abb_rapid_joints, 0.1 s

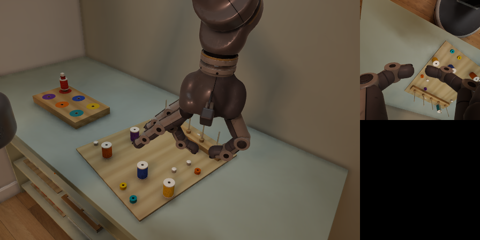R joints 16 30 -47 116 16 54 161, 329 -389 280, 0 0 -100, -24 97 0, 19, tips 0 -23 157, 30 125 157, 0 19 160, -30 125 157. Torso joints 897. Base. Camera -55 -521 606, 76 37 -53, 49 -87 8
MoveAbsJ [16.1,30.3,-47.0,116.2,16.0,54.1,160.6], vmax, fine, tool0;
g_MoveTo 19.0;
Set_thumb [0.0,-22.8,157.5];
Set_index [30.3,124.7,156.7];
Set_middle [0.0,19.4,159.9];
Set_ring [-30.3,124.7,156.7];
Set_torso [897.2];
Set_base [0.0,0.0,0.0];

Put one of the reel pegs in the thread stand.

MoveAbsJ [10.9,34.4,-47.2,114.1,20.6,54.3,159.2], vmax, fine, tool0;
Set_thumb [0.0,-21.9,157.3];
Set_index [30.3,124.6,157.2];
Set_middle [0.0,19.8,160.1];
Set_ring [-30.3,124.6,157.2];
Set_base [-0.1,0.0,0.0];
